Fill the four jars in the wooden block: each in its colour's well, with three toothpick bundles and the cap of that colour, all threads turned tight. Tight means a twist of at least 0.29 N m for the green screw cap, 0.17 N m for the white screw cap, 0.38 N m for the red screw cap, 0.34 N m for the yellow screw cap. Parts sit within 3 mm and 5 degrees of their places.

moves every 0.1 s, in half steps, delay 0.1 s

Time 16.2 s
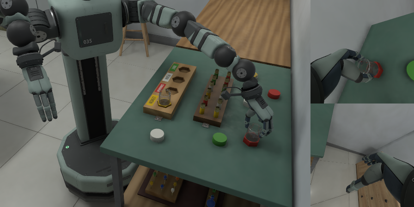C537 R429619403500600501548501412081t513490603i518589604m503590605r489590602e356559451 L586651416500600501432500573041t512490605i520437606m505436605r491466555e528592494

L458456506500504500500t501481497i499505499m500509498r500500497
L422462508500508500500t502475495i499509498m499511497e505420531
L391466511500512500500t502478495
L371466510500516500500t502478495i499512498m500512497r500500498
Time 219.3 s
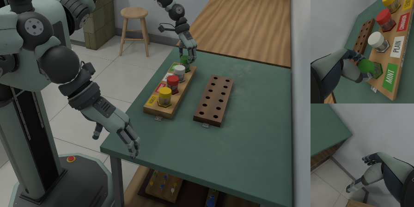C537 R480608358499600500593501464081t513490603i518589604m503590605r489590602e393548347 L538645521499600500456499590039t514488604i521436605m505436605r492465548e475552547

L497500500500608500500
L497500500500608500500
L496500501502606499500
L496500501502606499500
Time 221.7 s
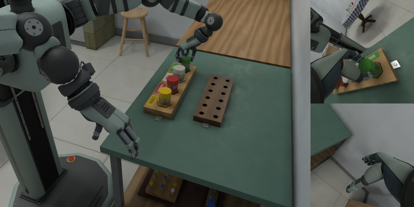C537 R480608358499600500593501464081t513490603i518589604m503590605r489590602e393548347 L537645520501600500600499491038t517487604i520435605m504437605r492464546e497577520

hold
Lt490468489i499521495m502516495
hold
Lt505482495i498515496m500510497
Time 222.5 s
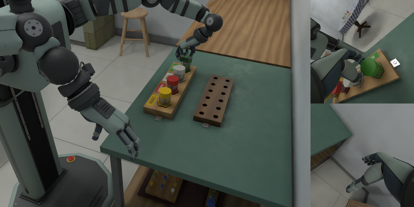C537 R480608358499600500593501464081t513490603i518589604m503590605r489590602e393548347 L537644521500600500599500487025t495477600i521437605m506441604r492464546e497576520

L498498504500482500500t506507502i500497500m499497500
L497498502502480499500t506506502i500496500m500496500
L496498501502460499500t509509502i500494500m500493501r500501502
L496498501500434500500t512512502i499492500m500490501r500501504
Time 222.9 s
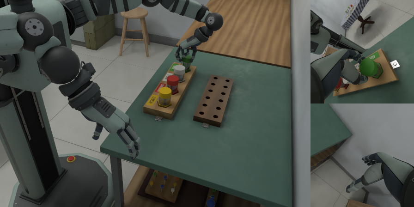C537 R480608358499600500593501464081t513490603i518589604m503590605r489590602e393548347 L537644521500600500600500503041t500488602i521431605m505435604r492464547e496576522

L497500502500412500500t515512502r500501504
L497500502500398500500t515508501i499497500r500501505
L498498501500394500500t511503501i500501500m500498500r500501504
L499496498500394500500t501497500i500501500r500501504
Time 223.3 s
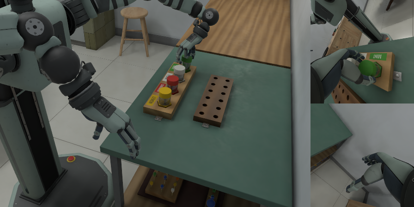C537 R480608358499600500593501464081t513490603i518589604m503590605r489590602e393548347 L538645521500600500575500566060t517500604i520426605m505428605r492465553e492571534

L499496498500396500500t496495500
L497498500500398500500t495495500
L497498500500406500500r500500501
L497498500499420498500t498498500
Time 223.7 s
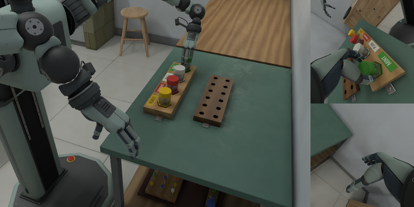C537 R480608358499600500593501464081t513490603i518589604m503590605r489590602e393548347 L538645521499600501511499599055t513495604i520427605m505427605r492466555e483560543

L497498500499450498500t499498500
Lt500499500
hold
hold
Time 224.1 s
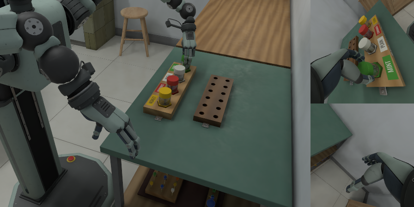C537 R480608358499600500593501464081t513490603i518589604m503590605r489590602e393548347 L537645521499600500489500599054t512494604i520427605m505427605r492466556e479557545

hold
hold
L496496498
hold
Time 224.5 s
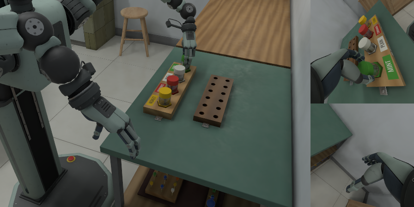C537 R480608358499600500593501464081t513490603i518589604m503590605r489590602e393548347 L537644521500600500490500599054t512494604i520427605m505427605r492466556e479557545

L498496497
hold
hold
hold
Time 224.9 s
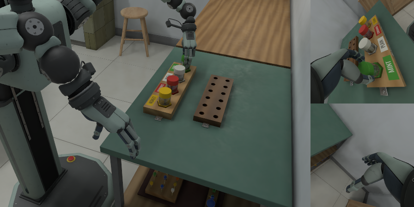C537 R480608358499600500593501464081t513490603i518589604m503590605r489590602e393548347 L537644521500600500490500599055t513494604i520427605m505427605r492466556e479557545

hold
hold
hold
hold
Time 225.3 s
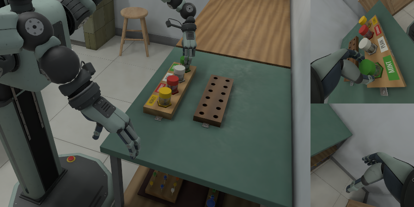C537 R480608358499600500593501464081t513490603i518589604m503590605r489590602e393548347 L537644521500600500490500599054t513494604i520427605m505427605r492466556e479557545

hold
Lt500496500i500503500m500503500
L498498501503500500500t500494500i500505500m500505500
Li500505500m500505500
Lt500495500i500505500m500505500
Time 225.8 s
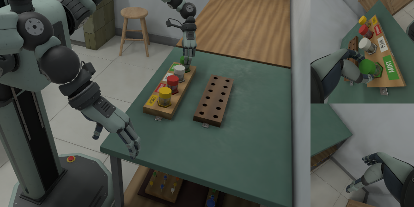C537 R480608358499600500593501464081t513490603i518589604m503590605r489590602e393548347 L538644521499600501490499599045t513490604i520431605m505431605r492466556e479556544

L497500500t500496500i500505500m500505500
L497502500t500501500i500502500m501500500
Lt501488499i499505500m500505499r500500499
L496502501500504500500t502474495i499511498m500511497r500500497
L496502501500524500500t503465489i498516496m499516495
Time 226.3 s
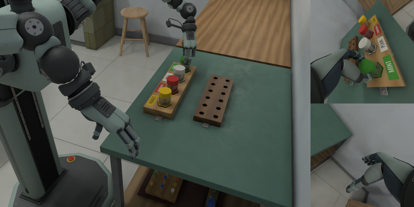C537 R480608358499600500593501464081t513490603i518589604m503590605r489590602e393548347 L538644521499600501490499599041t513488604i520434606m505434605r492466555e480557544

L497502500500548500500r500500498
L499502498500560500500t502466489i498518496m500517495r500500498
L496502498500560500500r500500498
L493502498500540500500t495467489i500519496r500500498
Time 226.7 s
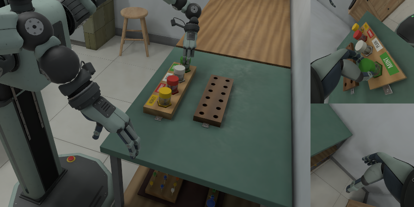C537 R480608358499600500593501464081t513490603i518589604m503590605r489590602e393548347 L538645521500600501522499598038t521486604i518434605m504436605r492466552e485563541

Lt490467489m501514496r500500498
hold
Lt488466488r500499498
L491502502t492473493i501515498m501510498
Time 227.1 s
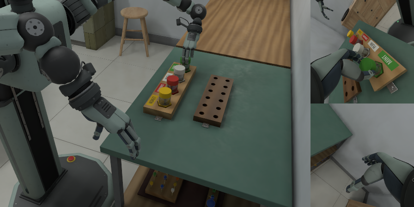C537 R480608358499600500593501464081t513490603i518589604m503590605r489590602e393548347 L538644521501600501532499595038t522486604i518434605m503437604r492466550e486563540

L491502502500494503500t496491499i501505500m501503499r500501500
L490502500500482503500t500501500i499500500m501500500r500501501
L491500502500478500500i499500500m500500499
L493500500500478500500t501500500i500499500m500499500
